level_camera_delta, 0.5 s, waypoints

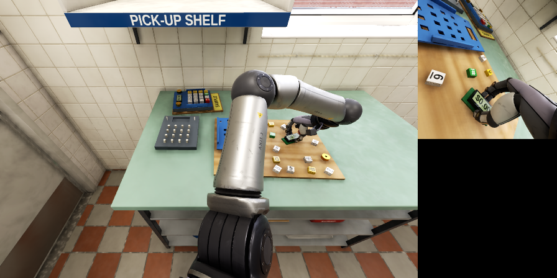R 325 435 454, 0 100 0, -33 0 95, 28, tips 13 19 104, 20 60 105, 5 60 105, -9 34 55. Base. Head -67 45. Camera 463, 0 70 71, 100 0 0

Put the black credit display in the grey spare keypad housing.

R500500500500500500480t500511498i499493499m500493499r500500498
